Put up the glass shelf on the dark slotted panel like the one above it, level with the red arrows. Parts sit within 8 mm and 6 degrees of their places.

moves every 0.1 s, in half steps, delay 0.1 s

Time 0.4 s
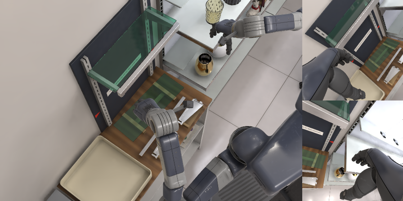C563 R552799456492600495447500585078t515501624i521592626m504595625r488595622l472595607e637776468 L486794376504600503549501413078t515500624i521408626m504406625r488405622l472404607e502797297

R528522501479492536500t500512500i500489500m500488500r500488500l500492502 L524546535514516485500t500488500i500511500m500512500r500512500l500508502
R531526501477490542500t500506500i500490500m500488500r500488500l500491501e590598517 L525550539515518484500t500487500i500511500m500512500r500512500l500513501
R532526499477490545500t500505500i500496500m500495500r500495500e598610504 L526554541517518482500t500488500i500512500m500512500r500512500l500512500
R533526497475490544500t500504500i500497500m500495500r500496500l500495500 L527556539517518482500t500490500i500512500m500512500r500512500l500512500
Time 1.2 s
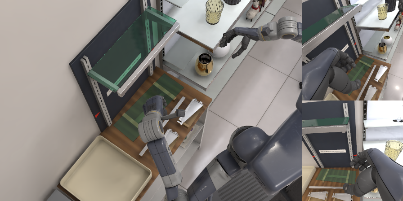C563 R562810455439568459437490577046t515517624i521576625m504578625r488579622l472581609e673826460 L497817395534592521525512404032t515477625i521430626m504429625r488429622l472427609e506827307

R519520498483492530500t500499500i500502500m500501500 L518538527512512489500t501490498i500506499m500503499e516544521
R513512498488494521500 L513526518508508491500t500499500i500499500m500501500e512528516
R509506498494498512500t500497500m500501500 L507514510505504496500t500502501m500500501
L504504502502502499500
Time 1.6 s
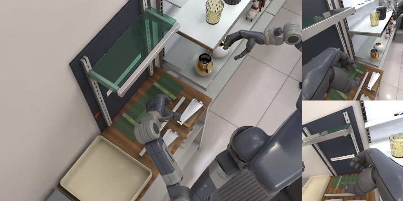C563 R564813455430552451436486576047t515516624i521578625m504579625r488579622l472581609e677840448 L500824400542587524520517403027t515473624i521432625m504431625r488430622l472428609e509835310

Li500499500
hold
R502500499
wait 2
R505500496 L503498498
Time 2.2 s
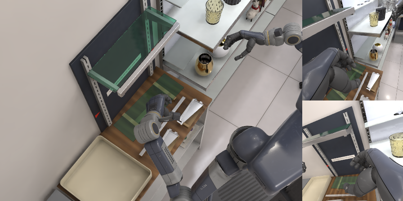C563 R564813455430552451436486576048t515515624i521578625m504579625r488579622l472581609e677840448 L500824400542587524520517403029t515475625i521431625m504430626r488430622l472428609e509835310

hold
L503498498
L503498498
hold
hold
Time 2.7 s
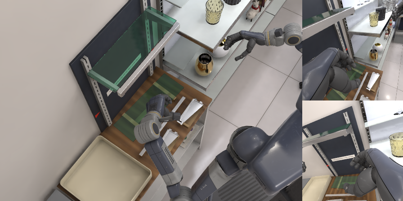C563 R564813455430552451436486576048t515515624i521578625m504579625r488579622l472581609e678841448 L500824399542587524520517403029t515475625i521431625m504430626r488430622l472428609e509835310

L504498502
L506500508501500502500
L510500517505502504500e500516520
L512500526508502504500e503526533
L514502535508500504500e503528540
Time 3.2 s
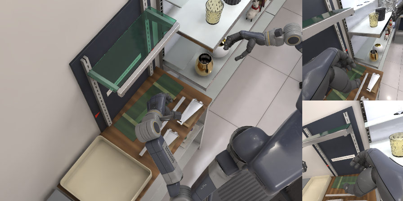C563 R564813455430552451436486576048t515515624i521578625m504579625r488579622l472581609e678841448 L501824402541587526518520404029t515475625i521431625m504430626r488430622l472428609e509838314

L520502543508500504500e506532548
L526502548511500504500e511536554
L530504553512498503500e519542558
L534504555511498502500e525546563
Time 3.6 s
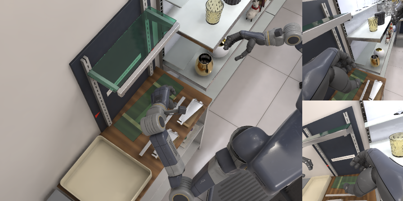C563 R564813455430552451436486576048t515515624i521578625m504579625r488579622l472581609e678841448 L505825413539586532518527405029t515475625i521431625m504430626r488430622l472428609e512846326

L538506557513496500500e536546568
L542512556512494499500e548548567
L544516552510492497500e557546562
L548522547508490497500e568544554
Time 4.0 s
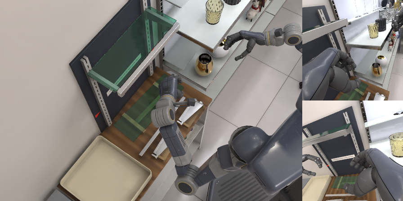C563 R565813455430552451436486576048t515515624i521578625m504579625r488579622l472581609e678841448 L514827426538583541521535409029t515475625i521431625m504430626r488430622l472428609e522856340

L550530540504490495500e577540545
L551536531502488493500e584536534
L552546523497486492500e590532520
L551554511492486493500e590526507
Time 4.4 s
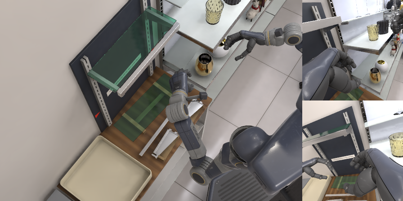C563 R565813455430552451436486576048t515515624i521578625m504579625r488579622l472581609e678841448 L525834435538580546531536412029t515475625i521431625m504430626r488430622l472428609e541864348

L550562500489484496500e590518490
R500498497 L548568487483484498500e585514476
L543570475478486501500e575506466
L538572464477488502500
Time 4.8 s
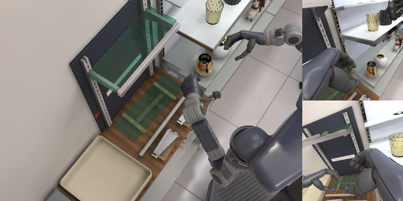C563 R565813455430552451436486576048t515515624i521578625m504579625r488579622l472581609e678840448 L535849434535584542542525413029t515475625i521431625m504430626r488430622l472428609e560867342

L529572453475488507500
L523568445474490512500e545492441
L517562440474492515500e532488436
L511554434474494515500e522486436
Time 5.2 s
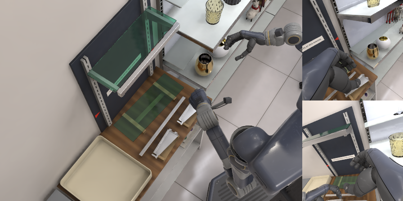C563 R565813455430552451436486576048t515515624i521578625m504579625r488579622l472581609e678841448 L541865423527592527549512413029t515475625i521431625m504430626r488430622l472428609e571865329

L503544435475494517500e513484440
L497536440479496518500e506484445
L492528443482498519500e501484452
L490520450482500516500e496486458
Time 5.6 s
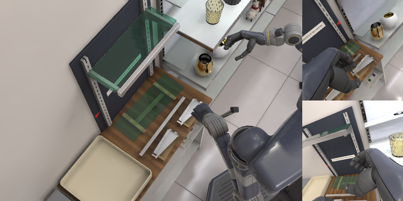C563 R565813455430552451436486576048t515515624i521578625m504579625r488579622l472581609e677841448 L541875408513599511551503414029t515475625i521431625m504430626r488430622l472428609e574862315

L489512458486500515500e493486468
L490510467490500513500e493488475
L492506476492500509500e494492482
L495502486495500506500e496496491
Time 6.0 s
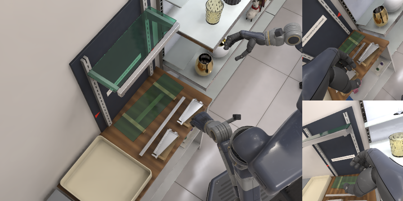C563 R565813455430552451436486576048t515515624i521578625m504579625r488579622l472581609e677840448 L538878400502600501551500414029t515475625i521431625m504430626r488430622l472428609e572859309

L500500493
hold
hold
hold
R500498497
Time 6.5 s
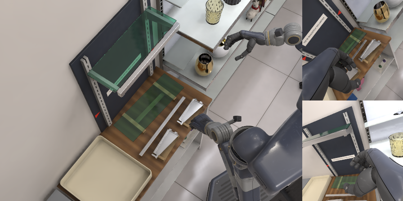C563 R565813455430552451436486576048t515515624i521578625m504579625r488579622l472581609e677841448 L537878399500600500551500414029t515475625i521431625m504430626r488430622l472428609e572858308

R498496494501500502500
R493492490505498504500e482514496
R489488488508498507500e469526489
R485484486510500510500e462532483
R484484485511500512500e458536477
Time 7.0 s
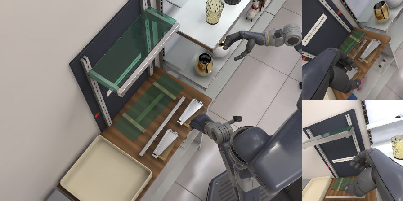C563 R563811453428551452436480574048t515515624i521578625m504579625r488579622l472581609e672845446 L537878399500600500551500414029t515475625i521431625m504430626r488430622l472428609e572859309

R484486482511502512500e451542469
R485490484511504512500e446546458
R488496487511508512500e445546447
R490506490510510507500e447546437
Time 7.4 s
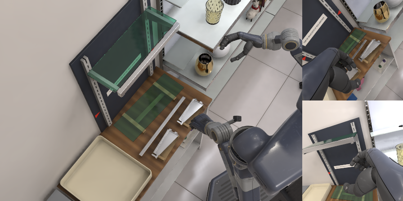C563 R559808451423549458440468574048t515515624i521578625m504579625r488579622l472581609e660855437 L537878399500600500551500414029t515475625i521431625m504430626r488430622l472428609e572859309

R495520494508512504500e452544426
R501536494506516498500e460542415
R508554497504518492500e470536407
R516572495502518483500e484528402
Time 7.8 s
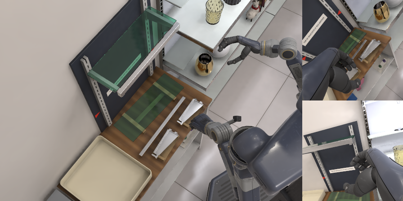C563 R558815450419550470448464578048t515515624i521578625m504579625r488579622l472581609e651864419 L537878399500600500551500414029t515475625i521431625m504430626r488430622l472428609e572859309

R527590492502518476500e498520401
R538602491501518469500e514514402
R552610489504516462500e527506409
R566614485505512456500e539498415
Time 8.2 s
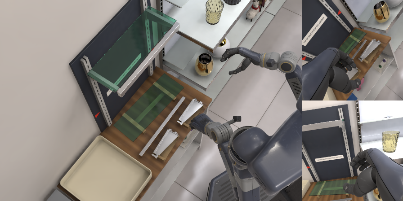C563 R565837449428566481453473584048t515515624i521578625m504579625r488579622l472581609e654867396 L537878398500600500551500414029t515475625i521431625m504430626r488430622l472428609e572859309

R578612484505510454500e546492425
R587604482505508451500e553488437
R594590484508506451500e557484449
R596576488509502453500e557480459
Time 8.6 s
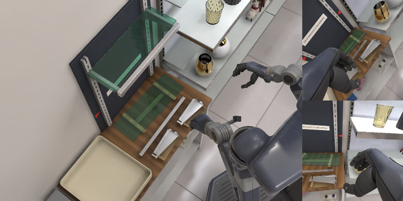C563 R584862446455589489452486587048t515515624i521578625m504579625r488579622l472581609e666865381 L537878399500600500551500414029t515475625i521431625m504430626r488430622l472428609e572859309

R593562490511500454500e554480472
R586548495509500458500e550480480
R576534498508500464500e540482487
R562522499508500471500e533486490
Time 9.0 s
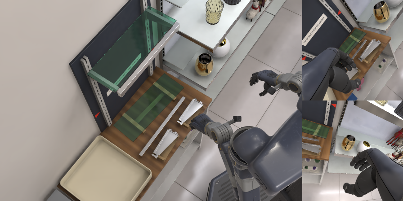C563 R605875445487599496449497586048t515515624i521578625m504579625r488579622l472581609e677860376 L537878399500600500551500414029t515475625i521431625m504430626r488430622l472428609e572858309

R544514499507500480500e524490495
R526506501503498488500e514494499
R513502500e506498501
hold
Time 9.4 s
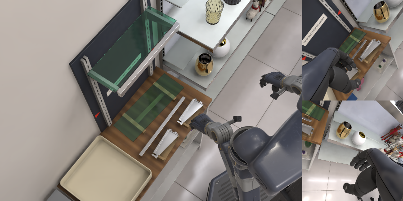C563 R614878445500600500449500586048t515515624i521578625m504579625r488579622l472581609e681858375 L537878398500600500551500414029t515475625i521431625m504430626r488430622l472428609e572859309

hold
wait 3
R499500498
R497500500
hold
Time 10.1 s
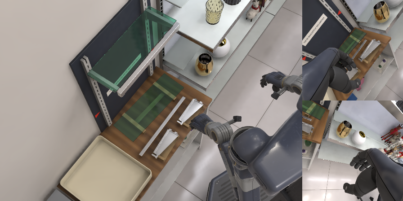C563 R614878445500600500448500586048t515515624i521578625m504579625r488579622l472581609e681859375 L537878399500600500551500414029t515475625i521431625m504430626r488430622l472428609e572859309

hold
hold
R502506499e500506500 L500506500e499504498
R502518499e500518500 L500520500e499518498
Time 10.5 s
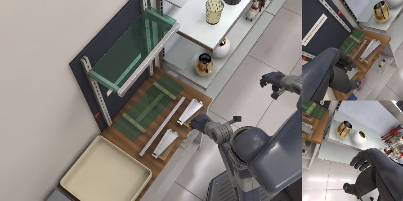C563 R614879445500600500448500586048t515515624i521578625m504579625r488579622l472581609e681859375 L537879399500600500551500414029t515475625i521431625m504430626r488430622l472428609e572859309

R502528499e500530500 L500530497e500530500
R502526499e498530501 L500526497e500530500
R500514500e498516501 L502512499e501516502
Re500504500 Le501504502
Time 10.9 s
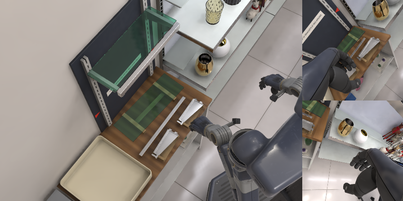C563 R614884445500600500448500586048t515515624i521578625m504579625r488579622l472581609e681864375 L537884398500600500551500414029t515475625i521431625m504430626r488430622l472428609e572865309

hold
R500500497
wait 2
B503502507
B509505520
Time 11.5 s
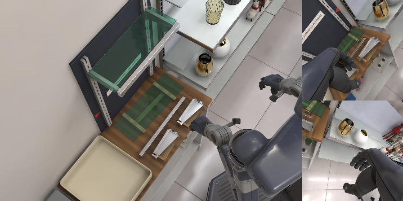C563 R614884445500600500448500586048t515515624i521578625m504579625r488579622l472581609e680864376 L537884398500600500551500414029t515475625i521431625m504430626r488430622l472428609e572864309

B516509536
B521512550
B526515560
B528517565
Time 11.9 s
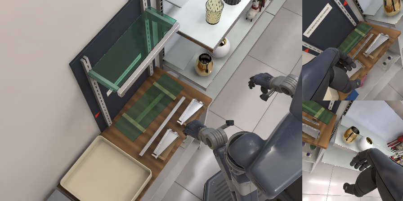C563 R595884448500600500438500578048t515515624i521578625m504579625r488579622l472581609e667864389 L525884392500600500562500421029t515475625i521431625m504430626r488430622l472428609e570864307

B529517567
B527516564
B524515556
B519512545
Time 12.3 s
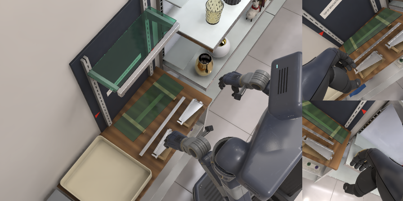C563 R562884448500600500424501564048t515515624i521578625m504579625r488579622l472581609e646864404 L505884379500600500576499435029t515475625i521431625m504430626r488430622l472428609e567864305

B513508531
B506503515
hold
hold
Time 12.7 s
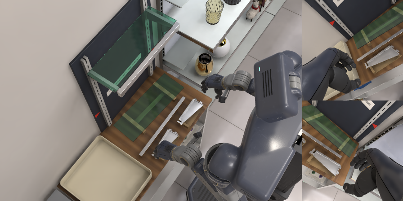C563 R550884445501600500419501558048t515515624i521578625m504579625r488579622l472581609e640864408 L498884372501600500581500442029t515475625i521431625m504430626r488430622l472428609e566864304

hold
hold
L494502499
hold
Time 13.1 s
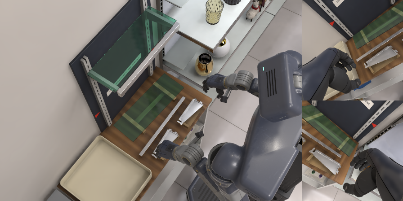C563 R551884446500600500419500558048t515515624i521578625m504579625r488579622l472581609e640864408 L499884373500600500581500442029t515475625i521431625m504430626r488430622l472428609e566865304

hold
hold
L503508510t500502500i500499500m500499500r500499500l500499500
L501520524503502500500t500510500i500491500m500491500r500491500l500492500
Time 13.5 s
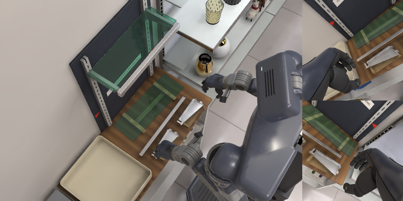C563 R551884446500600500419500558048t515515624i521578625m504579625r488579622l472581609e639864408 L498884373500600500581500442029t515475625i521431625m504430626r488430622l472428609e566865304

L500534543504504499500t500513500i500488500m500488500r500489500l500488500
L497548560506506501500r500490500
L497558572507508500500
L500564580509508498500
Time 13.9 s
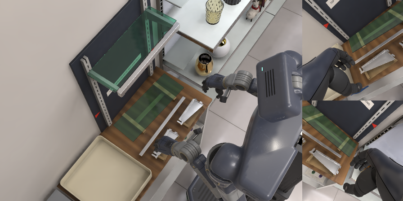C563 R551884446500600500419500558048t515515624i521578625m504579625r488579622l472581609e639864408 L498893384500600503579502439053t515487625i521419625m504419626r488419622l472416609e561867307

L500564583510508500500
L499564581508508501500
L498560574507508500500
L499552566507508500500
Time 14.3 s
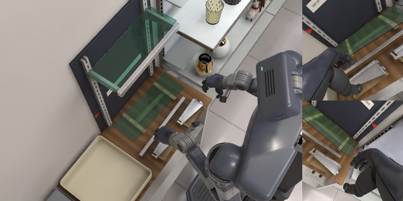C563 R551884446500600500419500558048t515515624i521578625m504579625r488579622l472581609e639864408 L498908403502600509575505434055t515488625i521419625m504418626r488418622l472416609e554871315

L501538547506504501500
L502524529506502501500
L501510512
hold
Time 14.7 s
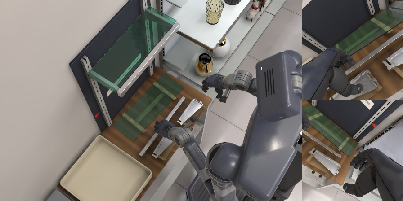C563 R551884446500600500419500558048t515515624i521578625m504579625r488579622l472581609e639864408 L498915413502599512573507431055t515488625i521419625m504418626r488418622l472416609e551872319

L502498499500500500500
hold
Lt500509500i500508500m500507500r500507500
Lt501512501i501506501m499507501r499508501
Lt502514500i501506501m499507501r499508501
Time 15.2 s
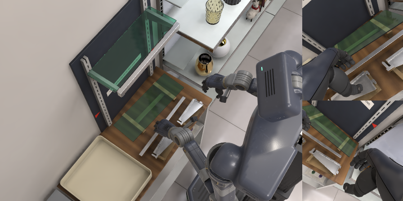C563 R551884446500600500419500558048t515515624i521578625m504579625r488579622l472581609e639864408 L498915413502599512572507431055t515493625i521423625m504422626r487421622l472416609e551872319

Lt501514499i500506501m500507501r500508500
Lt500515497i500508500m501508500r500509499
Lt499513496i499509499m501509499r501509499
Li499508499m500508499r500507499
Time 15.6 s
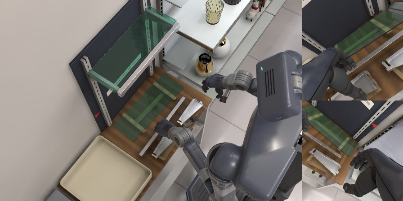C563 R551884446500600500419500558048t515515624i521578625m504579625r488579622l472581609e639864408 L498915413502599512572507431065t516512623i522431626m504432627r487432622l472416609e551872319

Lm500505499
hold
hold
Lt500501500
hold
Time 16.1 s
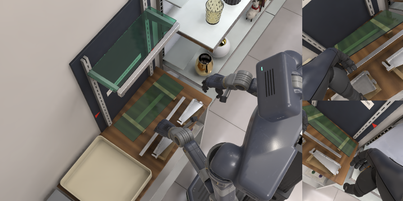C563 R551884446500600500419500558048t515515624i521578625m504579625r488579622l472581609e639864408 L498915413502599512573507431066t516518621i521438626m504438626r487437621l472416609e551872319

L499500498
hold
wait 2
L500508500
L498518501
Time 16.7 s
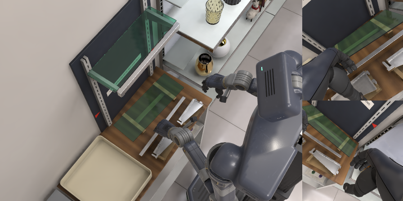C563 R551884446500600500419500558048t515515624i521578625m504579625r488579622l472581609e639864408 L497916413502599512572507431065t516518621i521438626m504438626r487437621l472416609e551872319

L496526501
L496532501
L500528500
L502520499
